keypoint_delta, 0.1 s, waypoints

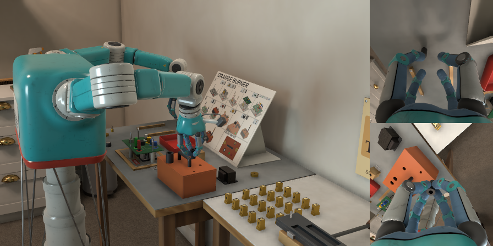R 25 473 1248, 7 97 24, -87 18 -46, 8, tips 0 -10 122, 11 0 123, 0 11 123, -11 0 122. L -27 573 1961, 0 100 0, 87 0 -49, 35, tips 0 24 123, 23 0 123, 0 -24 123, -24 0 123. Base. Camera 638, 0 30 95, 100 0 0

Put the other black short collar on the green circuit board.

R477505592461504498487500491t500517489i474500481m501473480r525500482 L503516516504499498496499502t500500500i500500500m500500500r500500500 B500500500
